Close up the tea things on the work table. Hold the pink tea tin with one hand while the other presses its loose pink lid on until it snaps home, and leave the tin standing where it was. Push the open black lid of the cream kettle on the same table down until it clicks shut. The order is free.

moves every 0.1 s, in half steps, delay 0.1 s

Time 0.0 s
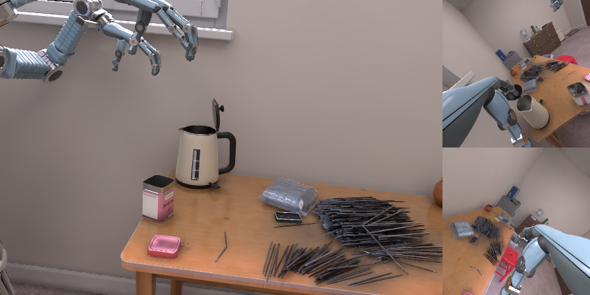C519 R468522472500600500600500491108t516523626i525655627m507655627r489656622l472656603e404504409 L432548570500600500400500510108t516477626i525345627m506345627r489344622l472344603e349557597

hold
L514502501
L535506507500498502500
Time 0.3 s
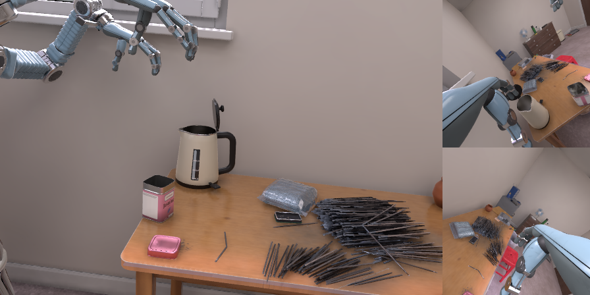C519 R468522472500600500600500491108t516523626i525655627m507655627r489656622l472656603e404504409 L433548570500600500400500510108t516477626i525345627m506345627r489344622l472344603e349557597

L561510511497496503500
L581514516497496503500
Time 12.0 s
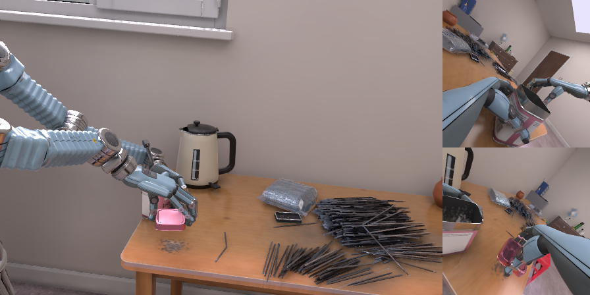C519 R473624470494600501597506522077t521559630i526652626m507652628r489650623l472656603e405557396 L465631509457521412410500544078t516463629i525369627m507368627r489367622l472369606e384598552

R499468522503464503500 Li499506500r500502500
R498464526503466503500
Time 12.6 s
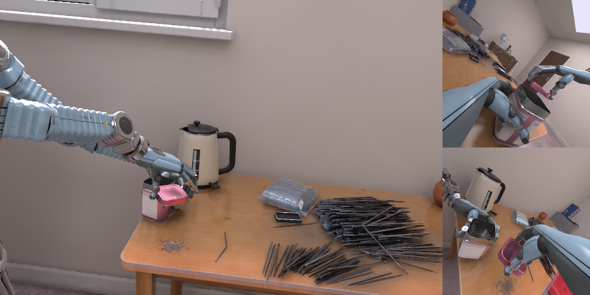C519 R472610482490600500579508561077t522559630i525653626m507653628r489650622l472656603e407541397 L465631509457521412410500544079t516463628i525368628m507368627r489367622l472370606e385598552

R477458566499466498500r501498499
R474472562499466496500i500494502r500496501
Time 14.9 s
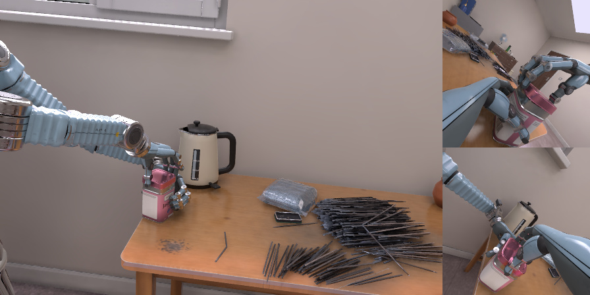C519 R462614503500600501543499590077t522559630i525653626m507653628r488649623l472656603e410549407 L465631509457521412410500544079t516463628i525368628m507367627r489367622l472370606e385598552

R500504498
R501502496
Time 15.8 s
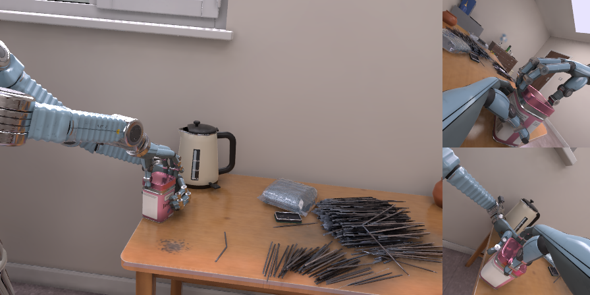C519 R462616503500600497543502590079t522559630i525654626m507654628r488650622l472656603e410549408 L465631509457521412410500544079t516463628i525368628m507367627r489367622l472370606e385598552

R501502504498500500500t501498499i500504500
R503484505496500501500t498475498i500502501m500501500r500504500
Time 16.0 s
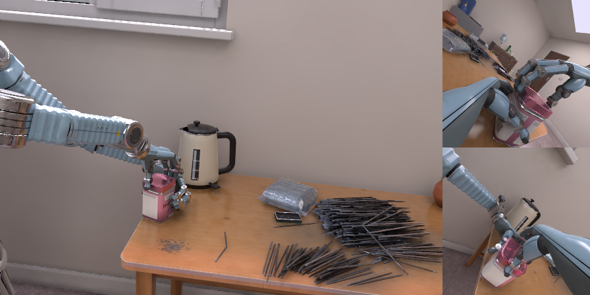C519 R462617503500600497543502590081t522557629i525655626m507654628r488652622l472656603e410549408 L465631509457521412410500544079t516463628i525368628m507367627r489367622l472370606e385598552

R501468502493500504500t496460496i500499501
R498466493490500508500t495463494
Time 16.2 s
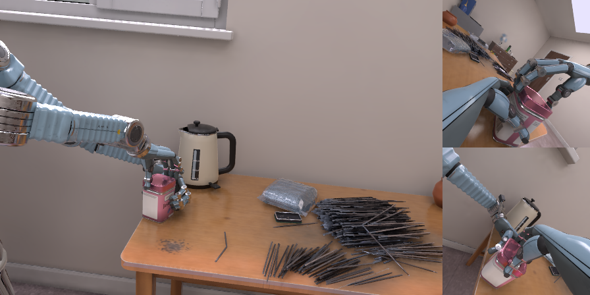C519 R462615504500600495543505590094t521546630i525658626m507655628r488654623l472656603e411546410 L465631509457521412410500544079t516463628i525368628m507367627r489367622l472370606e385598552

R492472482490500508500t496483496
R483482467492500506500t498498499i500499500e497470479
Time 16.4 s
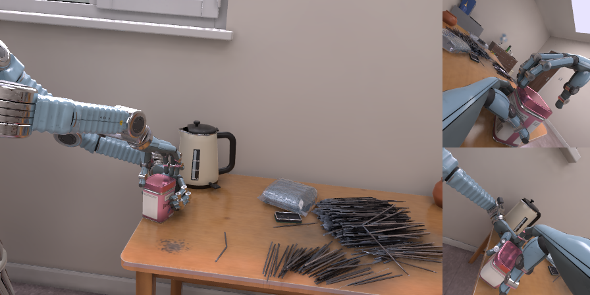C519 R462611502496600491543510590108t518519626i525656627m507655628r488655623l472656603e411543409 L465631509457521412410500544079t516463628i525368627m507367627r489367622l472370606e385598552

R478492455495500505500t499503501e493474463
R479504462
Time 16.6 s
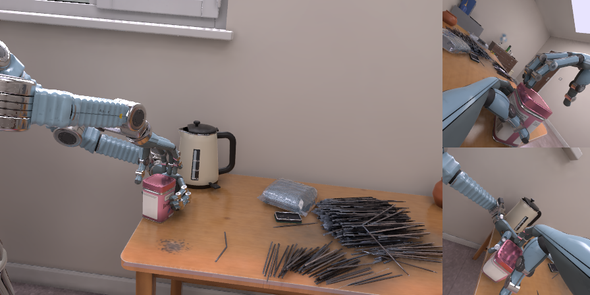C519 R460609498495599488543513589108t517521626i525656627m507655628r488655623l472656603e410540405 L465631509457521412410500544079t516463628i525368627m507367627r489367622l472370606e385598551

R486512474t499500500
R492520484
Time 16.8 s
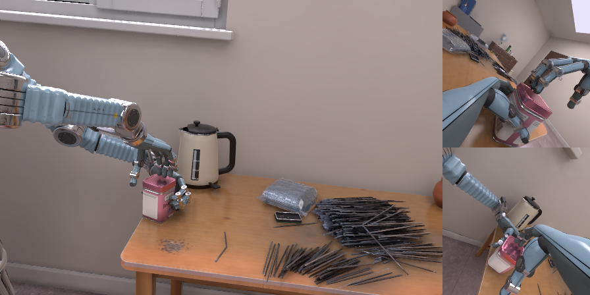C519 R458610494494599488543513589108t517522626i525655627m507655628r488655623l472656603e410540404 L465631509457521412410500544079t516463628i525368627m507367627r489367622l472370606e385598552

R493526488t500501500
R492532490
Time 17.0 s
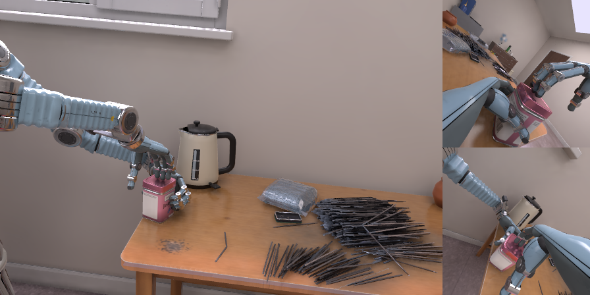C519 R457611493494599489543513589108t516522626i525655627m507656627r488655623l472656603e409541402 L465631509457521412410500544079t516463628i525368627m507367627r489367622l472370606e385598552

R492538490495500503500
R490542489i500499501m500497502
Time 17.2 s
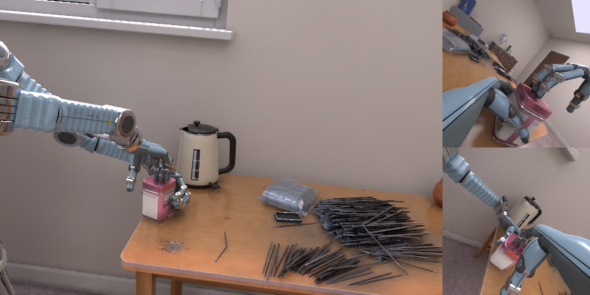C519 R457612493496599491543510590108t516523626i525656627m507658626r488655623l472656603e409542400 L465631509457521412410500544079t516463628i525368627m507367627r489367622l472370606e385598551

R491544487m499496503
R492544490
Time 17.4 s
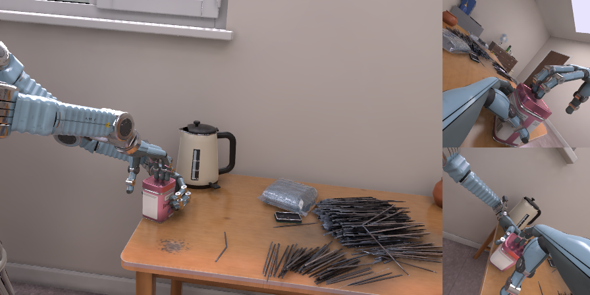C519 R456613492497600493543508590108t516523626i525657626m507658625r488655623l472656603e408543399 L465631509457521412410500544079t515462628i525368627m507367627r489367622l472370606e385598551

Ri500497502m499494504
Rm500493505
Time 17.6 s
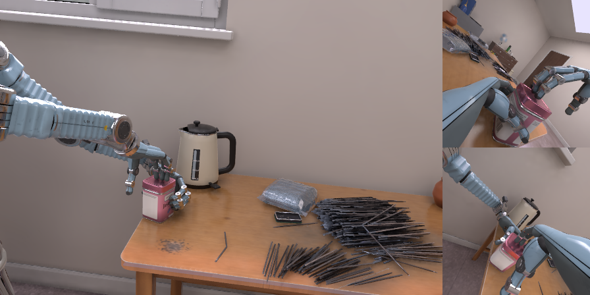C519 R456613492498600494543506590108t516523626i525657626m507659625r488655623l472656603e408544398 L465631509457521412410500544079t515462628i525368627m507367627r489367622l472370606e385598551

Ri500496503m500492505 Lt501493501m499504499r501502500
R494536492 Lt501494501i500505500m499503499
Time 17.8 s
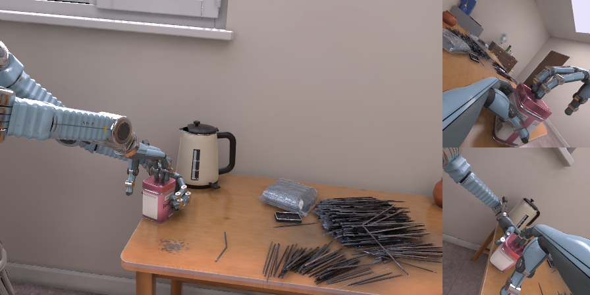C519 R456613492498600495543505590108t516523626i525657626m506659625r488655623l472656603e408544398 L465631509457521412410500544079t515462628i525368627m507367627r489367622l472370606e385598551

R497518495i500496503m500492505 Lt500498500i500502500m500501500r500501500
R500494498m500491505 L500500498t500501501i500499500m501499500r499499500l500499500
